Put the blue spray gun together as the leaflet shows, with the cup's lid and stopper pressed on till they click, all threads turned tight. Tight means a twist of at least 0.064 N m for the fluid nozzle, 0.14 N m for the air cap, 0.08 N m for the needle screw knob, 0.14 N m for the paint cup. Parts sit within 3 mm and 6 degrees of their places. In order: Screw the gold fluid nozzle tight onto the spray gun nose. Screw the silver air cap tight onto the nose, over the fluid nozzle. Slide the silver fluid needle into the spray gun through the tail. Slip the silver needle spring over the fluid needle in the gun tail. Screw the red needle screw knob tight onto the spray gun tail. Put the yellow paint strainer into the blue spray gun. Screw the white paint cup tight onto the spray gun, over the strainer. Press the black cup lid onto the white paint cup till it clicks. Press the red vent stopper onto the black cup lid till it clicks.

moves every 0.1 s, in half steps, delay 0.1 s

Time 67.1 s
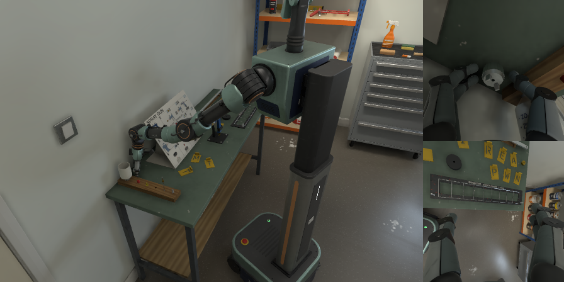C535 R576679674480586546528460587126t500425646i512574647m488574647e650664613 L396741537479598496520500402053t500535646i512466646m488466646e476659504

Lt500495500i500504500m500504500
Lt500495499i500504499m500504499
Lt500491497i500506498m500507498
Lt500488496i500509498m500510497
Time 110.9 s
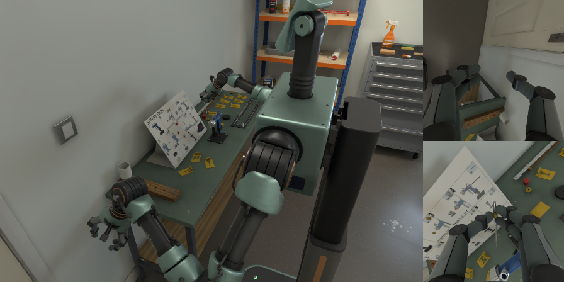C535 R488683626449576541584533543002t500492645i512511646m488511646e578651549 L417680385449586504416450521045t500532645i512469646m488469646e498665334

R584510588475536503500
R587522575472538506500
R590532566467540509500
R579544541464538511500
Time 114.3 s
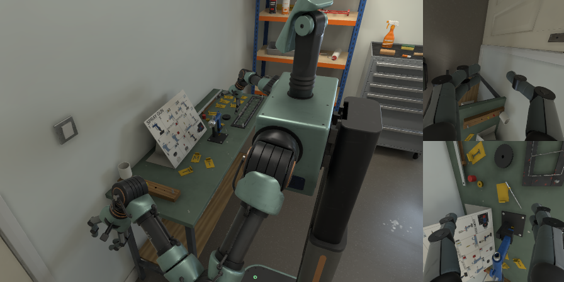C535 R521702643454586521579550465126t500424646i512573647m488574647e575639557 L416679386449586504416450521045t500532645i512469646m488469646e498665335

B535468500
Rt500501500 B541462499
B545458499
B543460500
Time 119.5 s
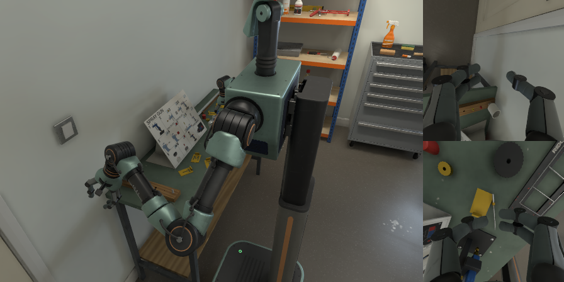C535 R517727650499600504599500517016t500483629i512516630m488516630e568655588 L399679427449586504416450522045t500532645i512469646m488469646e481665376

R502510499
R502510499
R502510499
R500508497
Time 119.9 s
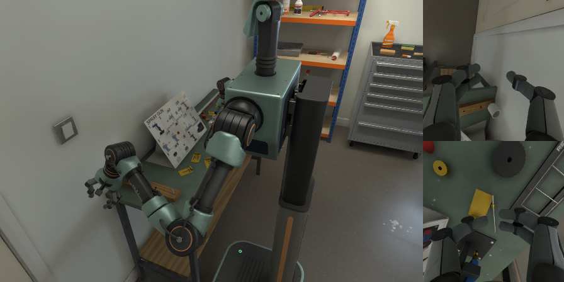C535 R517729650499600505599500517016t500483629i512516630m488516630e567656587 L399679427449586504416450522045t500532645i512469646m488469646e481665376

hold
hold
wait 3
R503498500
hold
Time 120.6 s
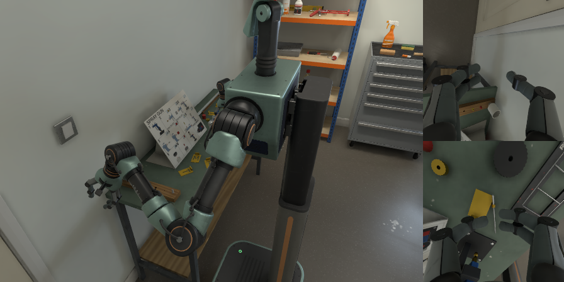C535 R517730650499600505599500517016t500483629i512516630m488516630e566656587 L399679426449586504416450522045t500532645i512469646m488469646e481665376

hold
hold
R502518499500498500500
R500538500
R500548500
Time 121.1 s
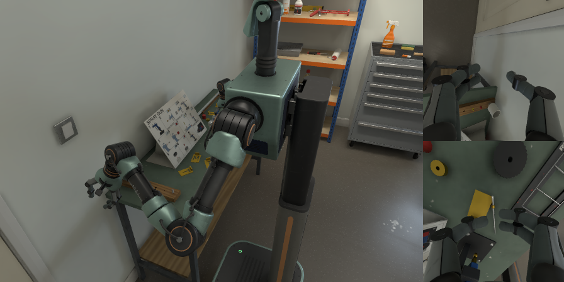C535 R517732651499600505599500517016t500483629i512516630m488516630e565656587 L399679426449586504416450522045t500532645i512469646m488469646e481665376

R500544500500498500500
R500536500
R500528500
R502520499
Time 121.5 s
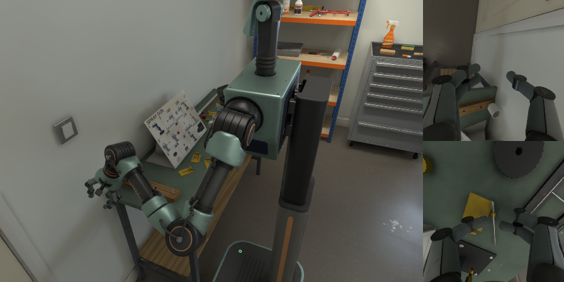C535 R517742651499600504598500518016t500483629i512516630m488516630e558658585 L399680427449586504416450522045t500532645i512469646m488469646e481665376

R502516496
R503508498
R502502499
Rt500500501
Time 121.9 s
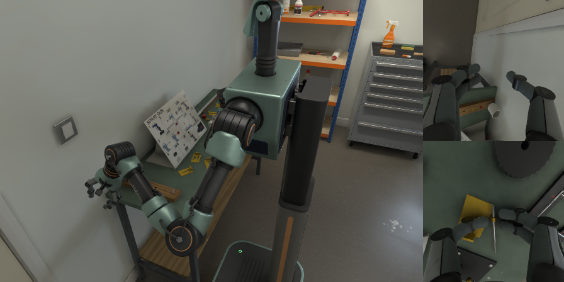C535 R517745651499600504598500518016t500483629i512516630m488516630e556658585 L399679426449586504416450522045t500532645i512469646m488469646e481665376

Rt500503501i500496500m500496500
Rt500504501i500495500m500495500
Rm500495500
Rt500503501i500495500m500495500
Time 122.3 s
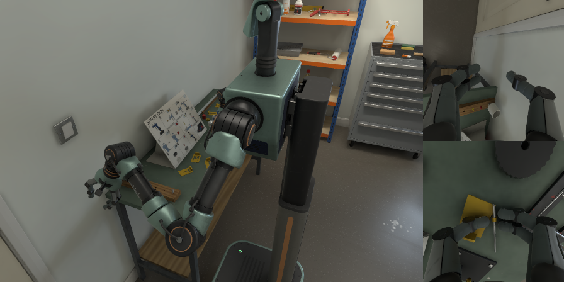C535 R516745651499600504598500518011t500486628i512514631m488514631e555658585 L399680426449586504416450522045t500532645i512469646m488469646e481665376

Rt500502501i500495500m500495500
Rt500502501i500495500m500495500
Rt500503501i500501500m500501500
Rt500503501i500501500m500501500
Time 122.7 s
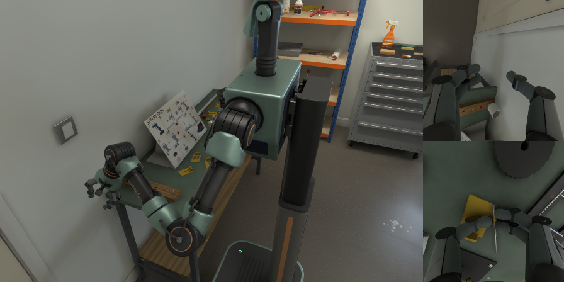C535 R517745651499600504598500518003t500489629i512509631m488509631e555658585 L399680426449586504416450522045t500532645i512469646m488469646e481665376

Rt500499500i500498499m500498499
Rt500500499i500495498m500495498
hold
hold
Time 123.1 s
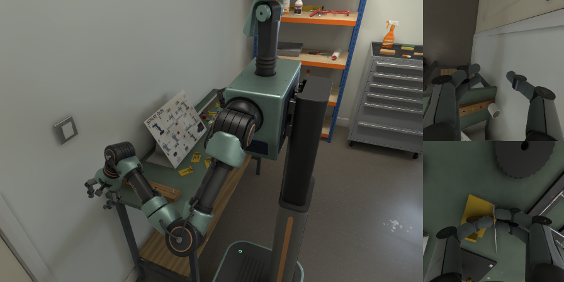C535 R517745651499600504598500518002t500490628i512509631m488508631e555658585 L399680426449586504416450522045t500532645i512469646m488469646e481665376

hold
Rt500502499i500498499m500498499
R500498497
R500492497
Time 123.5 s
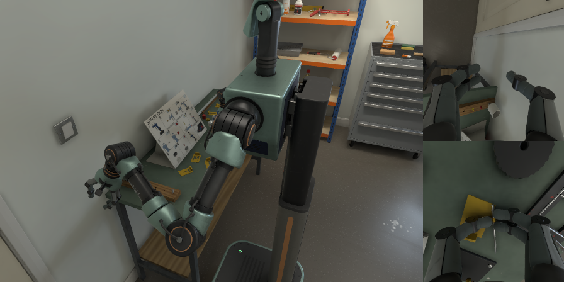C535 R517745651499600504598500518001t500489628i512508630m488507630e555658585 L399680426449586504416450522045t500532645i512469646m488469646e481665376

R502484499
R503478500
R503474500
R502470499t500504499i500497499m500497499
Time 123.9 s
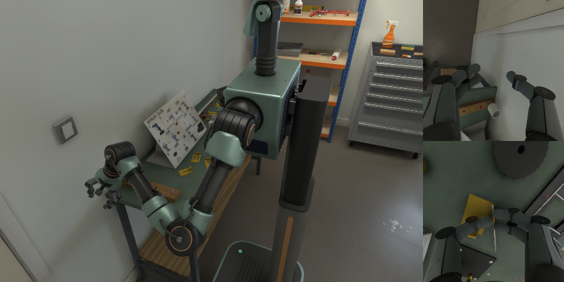C535 R517742651499600504598500518001t500489628i512508630m488507630e557658585 L399679427449586504416450522045t500532645i512469646m488469646e481665376

R500468497t500504498i500496498
R500468497
R502472499t500505497m500496498
hold
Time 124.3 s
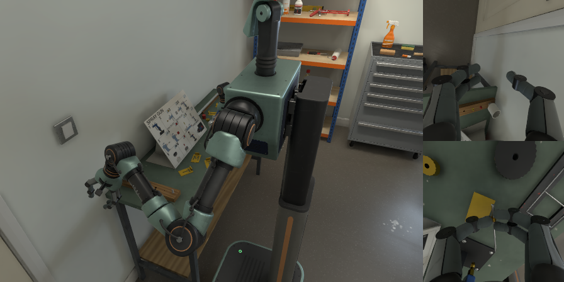C535 R516736651499600505598500518001t500490629i512508630m488507631e561657586 L399679426449586504416450522045t500532645i512469646m488469646e481665376

hold
hold
hold
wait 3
R497482500504500502500
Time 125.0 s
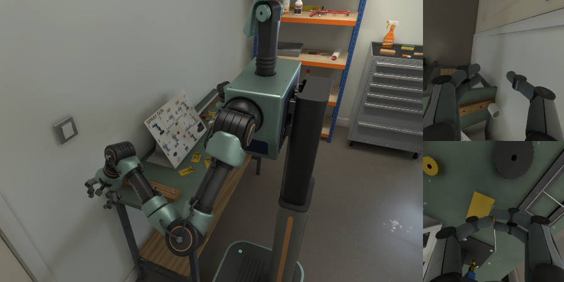C535 R517736651499600504598500518001t500490629i512508631m488507631e562657586 L399679427449586504416450522045t500532645i512469646m488469646e481665376

R492466503510502503500
R485460506521506509500
R476464505533508515500
R472462503540508521500
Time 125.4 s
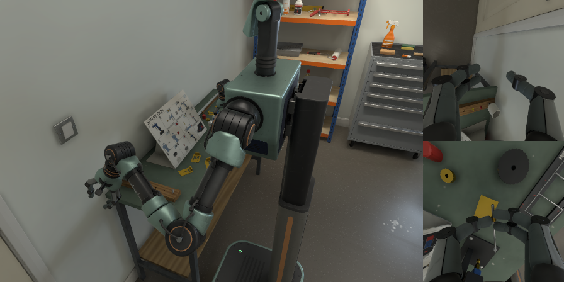C535 R514730652495599515599502516001t500490629i512508631m488507631e568657586 L399680427449586504416450522045t500532645i512469646m488469646e481665376

R473456500538508522500
R474458494531506519500
R477470489522504516500
R487484492511502512500
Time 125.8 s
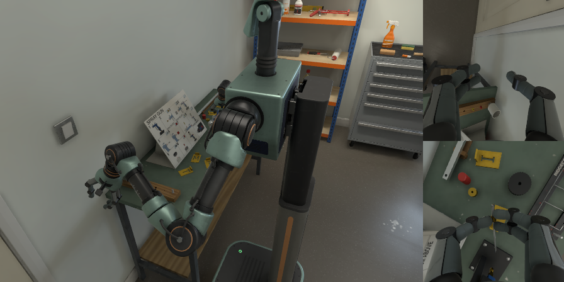C535 R508722653484590540598512513001t500490629i512508630m488507631e581656584 L399679426449586504416450522045t500532645i512469646m488469646e481665376

R498494497504500505500
hold
hold
hold
hold
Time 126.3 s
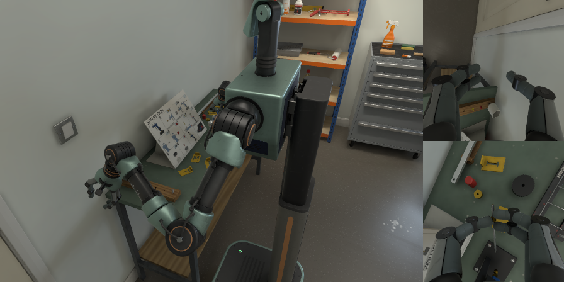C535 R506720652481588543598515513001t500490629i512508630m488507631e583656584 L399679427449586504416450522045t500532645i512469646m488469646e481665376

hold
R503498498
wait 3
B496501496
B485503486
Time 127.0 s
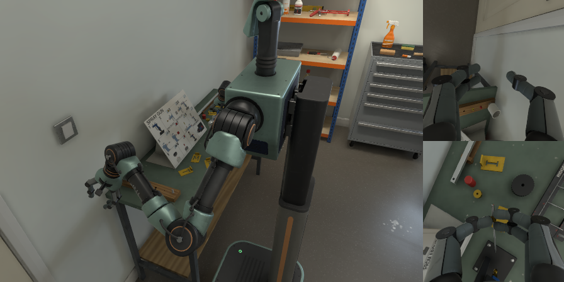C535 R507721652481588543598515513001t500490629i512508630m488507631e584656584 L399680427449586504416450522045t500532645i512469646m488469646e481665376

B469507472
B455511460
B447513454
B446514452
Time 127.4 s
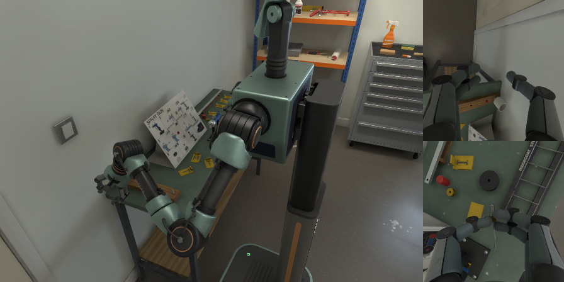C535 R535721648485589544599515504001t500490629i512508630m488507631e602655575 L408680433450586508418450529045t500532645i512469646m488469646e484665373

B453512457
B465509467
B480505481
hold
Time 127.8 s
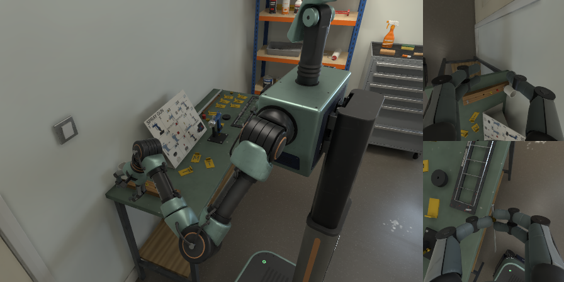C535 R572720635489588546598516493001t500490629i512508630m488507631e630656555 L421679436451586515423449538045t500532645i512469646m488469646e489665371

hold
hold
hold
hold
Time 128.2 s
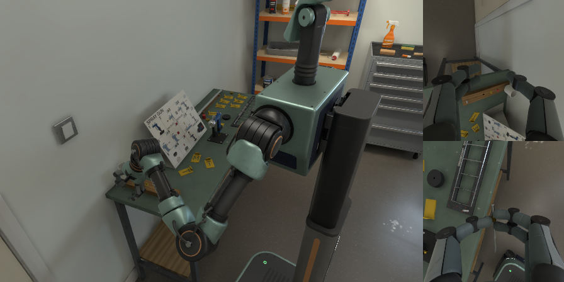C535 R571721637490589545599515492001t500490629i512508630m488507631e633656553 L419680438452586514422450538045t500532645i512469646m488469646e489665371

hold
hold
hold
hold
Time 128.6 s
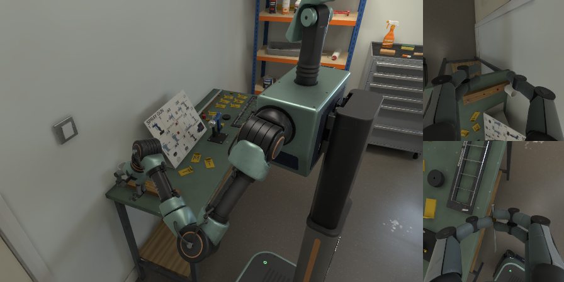C535 R572720636490588546599515492001t500490629i512508630m488507631e633656553 L420679437451586514423450538045t500532645i512469646m488469646e489665370

hold
R482492516498506507500
R460484534494512512500
R425478537490514517500t500506496i500496499
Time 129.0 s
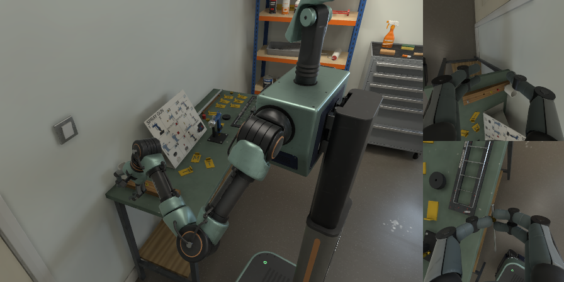C535 R569720638488589545598518489001t500490629i512508630m488507631e631656554 L420679437451586514423450538045t500532645i512469646m488469646e489665371

R402474529487510519500
R387470525484510519500
R390468526481512519500
R397468525479512518500
